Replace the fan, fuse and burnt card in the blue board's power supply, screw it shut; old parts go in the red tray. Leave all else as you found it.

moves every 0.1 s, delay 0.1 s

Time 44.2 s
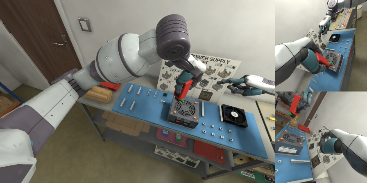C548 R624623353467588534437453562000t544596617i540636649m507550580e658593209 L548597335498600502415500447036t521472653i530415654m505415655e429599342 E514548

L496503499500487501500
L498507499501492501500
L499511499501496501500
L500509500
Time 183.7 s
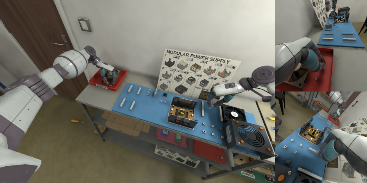C548 R611646351500600500406500534000t522545653i524575654m509556578e652596236 L447666416506593463401500484011t522464653i523421655m509444579e392596331 E514548

hold
Lt500496499i501505499
Lt500501500i500501500
Li500499500
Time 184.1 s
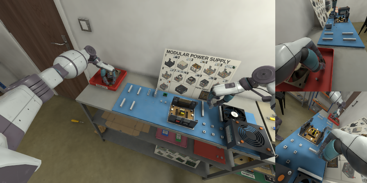C548 R611646351500600500406500534000t522545653i524575654m509556578e652596236 L447666416506593463401500484012t522465653i523420655m509444579e392596331 E514548

hold
Lt500501500i500499500
Li500499500
L500500500t500505500i499495500m500500501
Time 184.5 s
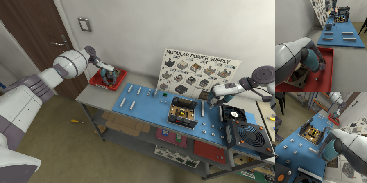C548 R611646351500600500406500534000t522545653i524575654m509556578e653596236 L447666416506593463401500484014t522466653i523418655m509444579e392596331 E514548

Lt500505500i499494499m500501506
Li499496499m500502509
Lt500501500m500502509
Lm499500507
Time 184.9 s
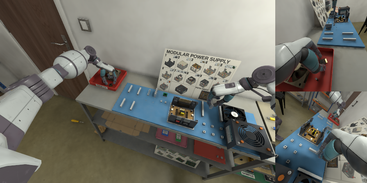C548 R611646351500600500406500534000t522545653i524575654m509556578e653596236 L447666416506593463401500484020t521471653i522413655m509446587e392596331 E514548

Lm499499504
L500493500i500501500m500499503
L500480500i500501500
L503468499501500500500
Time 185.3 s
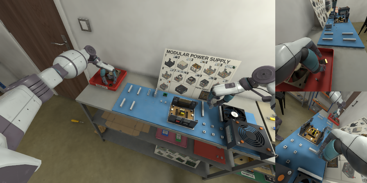C548 R611646350500600500406500534000t522545653i524575654m509556578e652596236 L447663416506593463401500484020t521471653i522413655m509446592e391595330 E514548

L510463496502501500500
L522470491503504499500
L537480487505506499500e494497498
L548491483507507499500e498501498
